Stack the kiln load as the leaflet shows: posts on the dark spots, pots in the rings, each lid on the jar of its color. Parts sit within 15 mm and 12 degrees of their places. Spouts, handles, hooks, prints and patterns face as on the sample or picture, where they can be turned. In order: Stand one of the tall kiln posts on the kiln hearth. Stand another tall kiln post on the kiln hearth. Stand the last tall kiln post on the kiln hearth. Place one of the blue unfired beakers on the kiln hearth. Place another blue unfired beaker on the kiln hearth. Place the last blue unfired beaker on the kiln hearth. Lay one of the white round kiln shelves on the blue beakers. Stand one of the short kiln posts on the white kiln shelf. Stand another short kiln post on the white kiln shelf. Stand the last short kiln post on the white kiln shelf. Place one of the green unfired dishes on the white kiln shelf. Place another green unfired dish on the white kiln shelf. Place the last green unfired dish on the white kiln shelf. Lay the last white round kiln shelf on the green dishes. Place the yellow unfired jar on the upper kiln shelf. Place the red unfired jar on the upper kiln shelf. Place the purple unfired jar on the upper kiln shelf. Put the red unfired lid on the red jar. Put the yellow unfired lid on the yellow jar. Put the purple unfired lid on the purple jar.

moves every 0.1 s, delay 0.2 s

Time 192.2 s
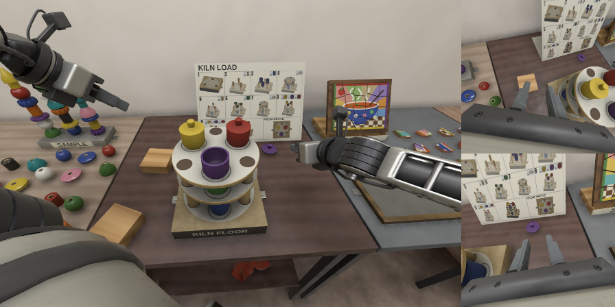C542 R550591358487555582599499516032e598546258 L438553349532577556587499451032e382544267 E532542

R484523538 L500500500
R487522533
R492517524
R497512514
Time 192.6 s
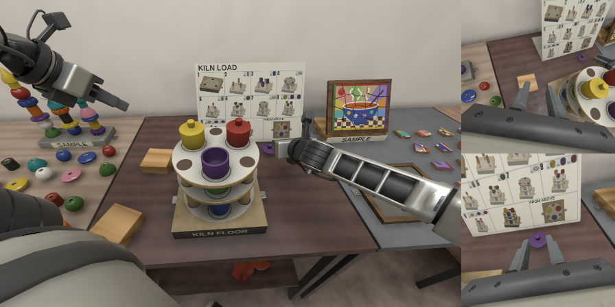C542 R542601375488551585599500514032e579554268 L438553349532577556587499451032e382544267 E532542

R501505506501501500500
hold
R501500500
hold
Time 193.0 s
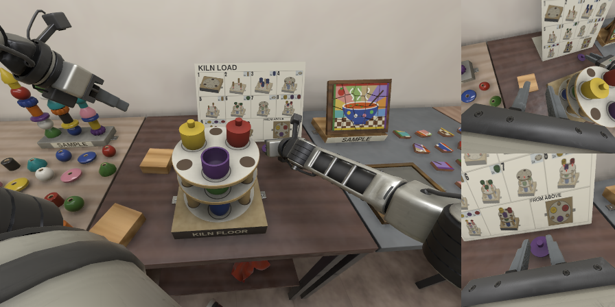C542 R541605380489550586599500513032e573556269 L438553349532577556587499451032e382544267 E532543

R500501501
R499505503
R499509505
R499512507500499500500
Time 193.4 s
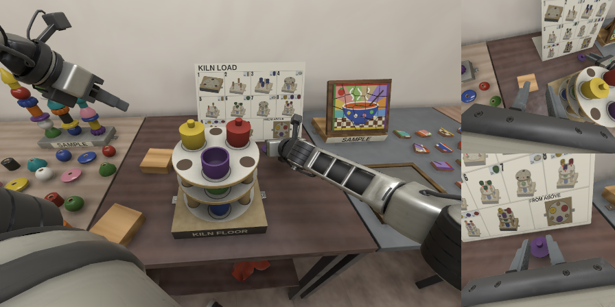C542 R541606381489550586599500513032e572556270 L438553349532577556587499451032e382544267 E532543

R499514508
R499512506
R499508505
R500504503
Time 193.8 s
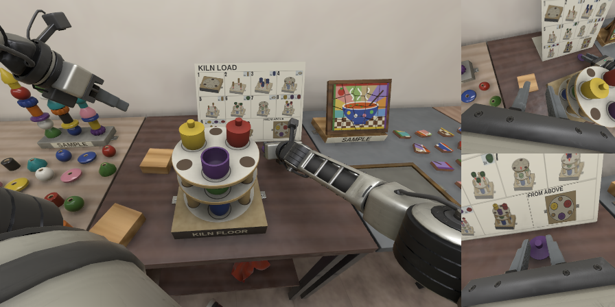C542 R540612384488550586599500514032e563558271 L438553349532577556587499451032e382544267 E532543

R500502502
hold
hold
hold
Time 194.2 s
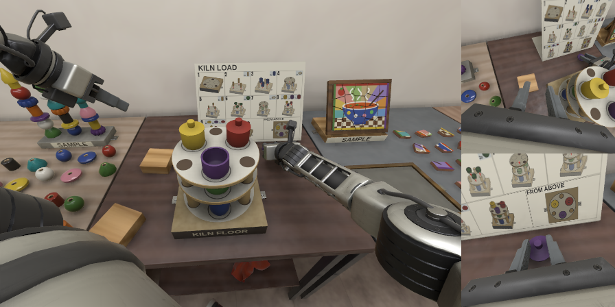C542 R540613385488550586599500514032e559558272 L438553349532577556587499451032e382544267 E532543

R500500500500500500479
hold
hold
hold
hold
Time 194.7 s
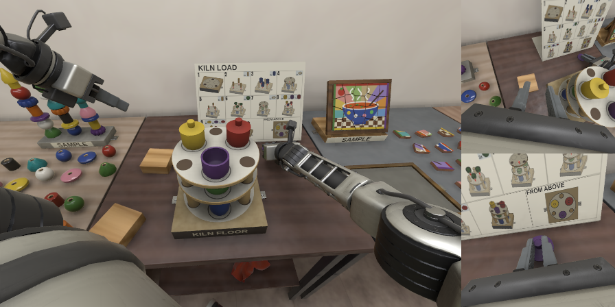C542 R540613385488550586599500514015e559558272 L438553349532577556587499451032e382544267 E532543

R500500500500500500494
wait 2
R498495498499500500500
R497488495
R496477489
R495468483501499500500
R498462475501498500500e547482490
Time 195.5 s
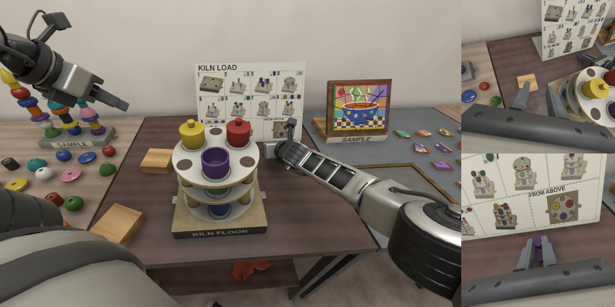C542 R539608382488551585599500514015e568556271 L438553349532577556587499451032e382544267 E532543

R501463467500497500500e548478486
R506468461499495500500
R510473458500494501500
R510477456500494501500
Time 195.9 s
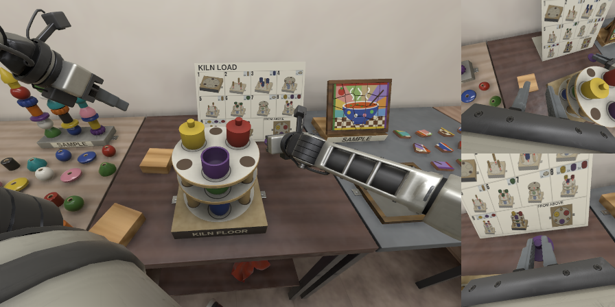C542 R539592369485550585598500518015e588548264 L438552349532577556587499451032e382544267 E532543

R507477455499494500500e536483473
R500475456499494500500e529480476
R493474457499494500500e523479479
R486473459499494500500e516481484
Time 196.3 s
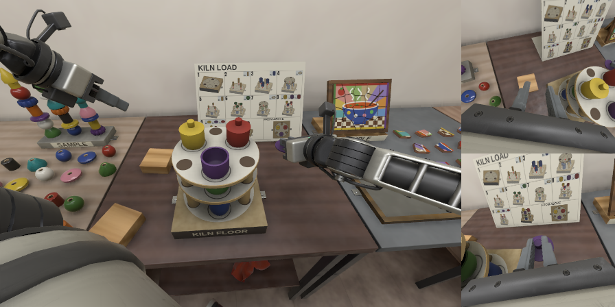C542 R542581349477550584596500526015e604541253 L438553349532577556587499451032e382544267 E532543

R481472460500494500500e512482487
R476472463500494500500e506483494
R473472466499494500500e500481499
R469472469499494500500e496481504
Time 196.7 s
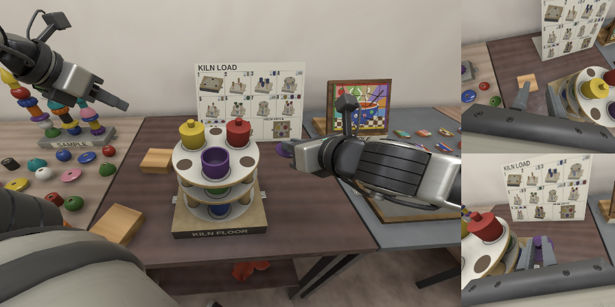C542 R534568332470549582594500534015e610533247 L438552349532577556587499451032e382544268 E532543

R465472472499494500500e492481509
R461474478500495500500e485481516
R457475484500495500500e477481522
R454479490500496500500e471483526
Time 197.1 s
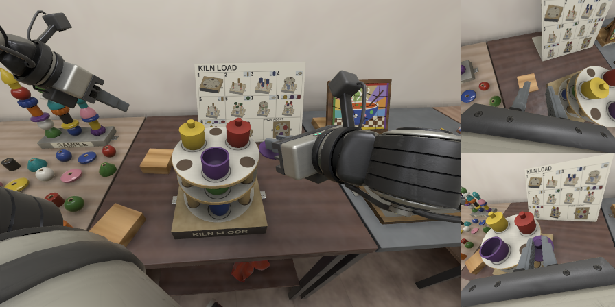C542 R519556320464550579591500542015e606525251 L438553349532577556587499451032e382544267 E532543

R453482495500497500500e466484527
R459489497e468488523
R468497497500499500500
R481504498
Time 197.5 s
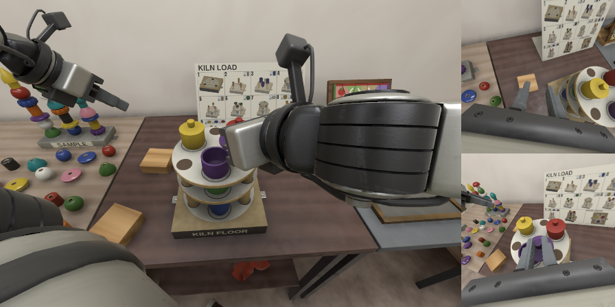C542 R499548317460550577589500546015e592517262 L438552349532577556587499451032e383544267 E532543

R492508499
R498507500
hold
hold
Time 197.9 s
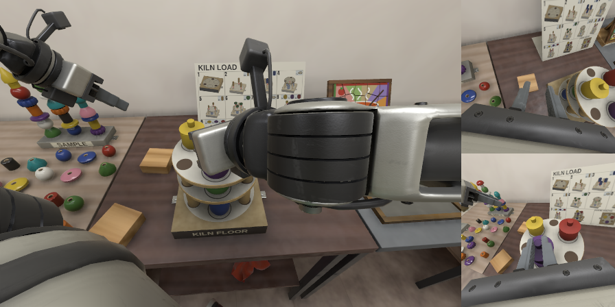C542 R494550316460550577589500546015e588519265 L438552349532577556587499451032e382544268 E532543

hold
R501505499
R501510499
R501511499
R501510499
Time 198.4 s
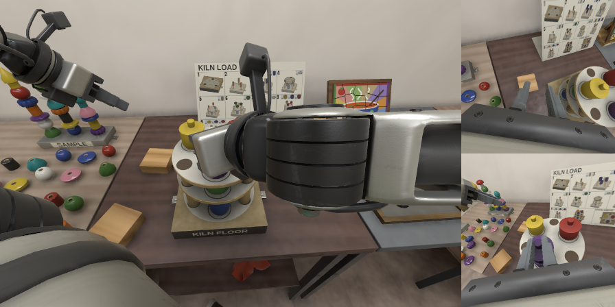C542 R494552316460550577589500546015e588521266 L438552349532577556587499451032e382544268 E532543

R501508500
R500506500
R500504500
R500503500
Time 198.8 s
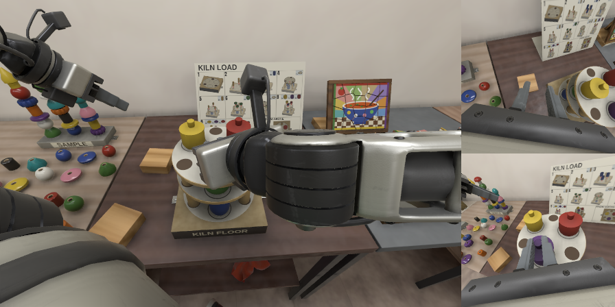C542 R495556316460550577589500546015e588523266 L438552349532577556587499451032e382544268 E532543

hold
hold
R500501500500500500517
hold
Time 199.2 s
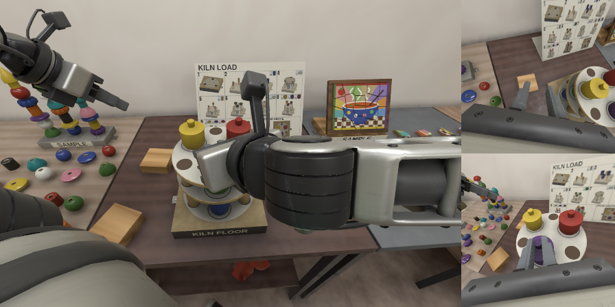C542 R494557316460550577589500546015e588524266 L438552349532577556587499451032e382544268 E532543

hold
hold
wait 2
R503495497500500500538
R509490494
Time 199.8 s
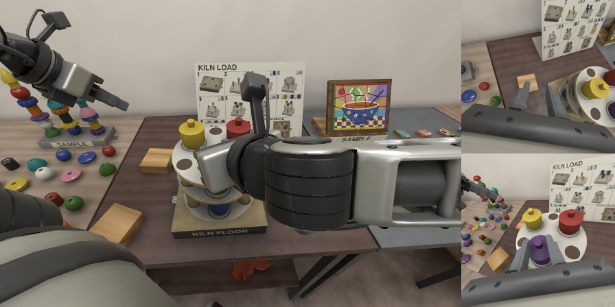C542 R495557316460550577589500546032e588524266 L438552349532577556587499451032e382544268 E532543

R521486490499500500500e518487485
R532486486498501500500e529484476
R542489484497502499500e534486468
R548494484495503498500e536490462
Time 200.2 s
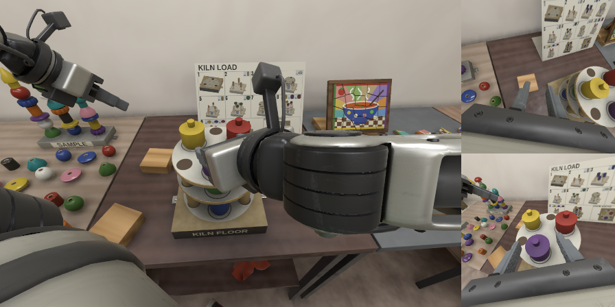C542 R501553313460551576589500546070e596520259 L438553349532577556587499451032e383544267 E532543

R550498484493503497500e536492457
R551501484493503497500e533494453
R551502484493503497500e529495450
R551502484493504496500
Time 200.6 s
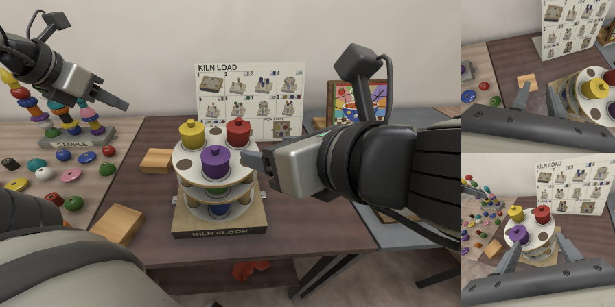C542 R525550304466559573591501542070e612516240 L438553349532577556587499451032e382544267 E532543

R551502484493504496500
R551502485493504497500
R551502484492503497500
R551502484492503497500
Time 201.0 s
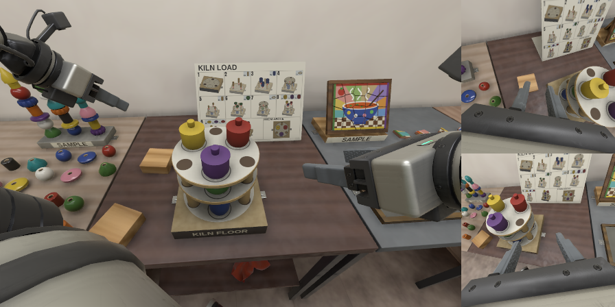C542 R545551298472567569593501537070e621517218 L438553349532577556587499451032e382544267 E532543

R551502485494503497500e504506455
R550502485495503497500
R547501485496502498500
R541501487
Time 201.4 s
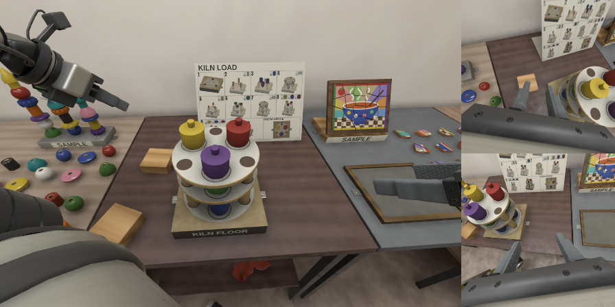C542 R567552291478574563595501533070e623521197 L438553349532577556587499451032e382544267 E532543

R530502491499501499500
R519501495
R508500498
hold
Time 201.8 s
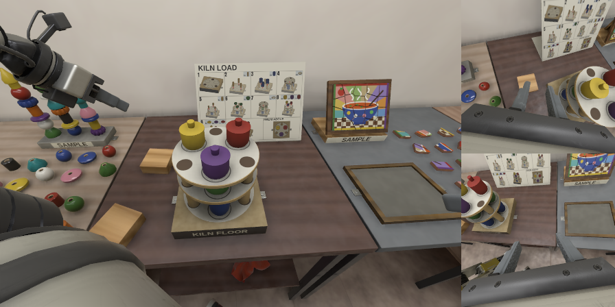C542 R583553286480576561595501531070e622525187 L438553349532577556587499451032e382544267 E532542

R500501500
hold
hold
hold
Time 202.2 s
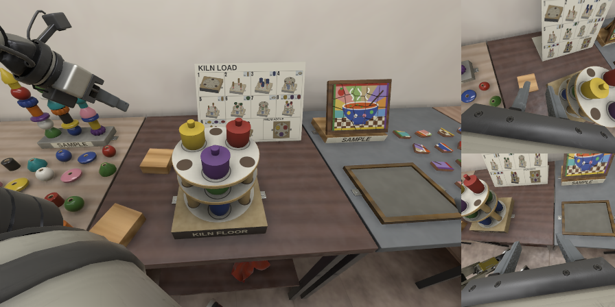C542 R584553285480576561595500531070e622525186 L438553349532577556587499451032e382544267 E532543

hold
hold
hold
hold
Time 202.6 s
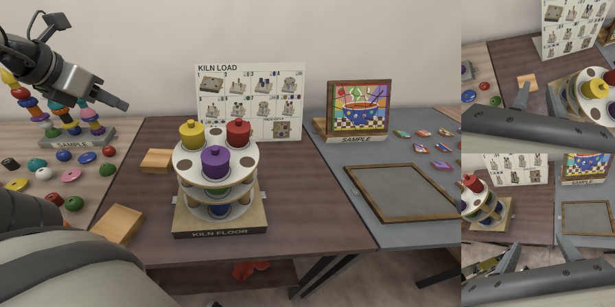C542 R584553285480576561595500531070e622525186 L438553349532577556587499451032e382544267 E532543

hold
hold
hold
hold
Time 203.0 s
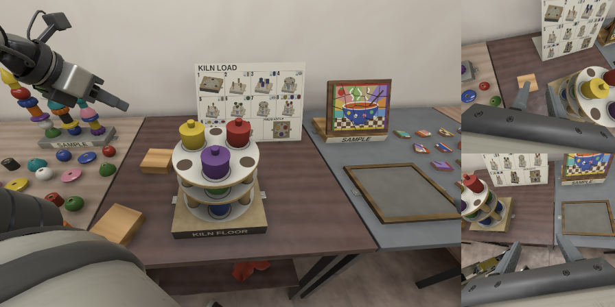C542 R584553285480576561595500531070e622525186 L438553349532577556587499451032e382544267 E532543

done
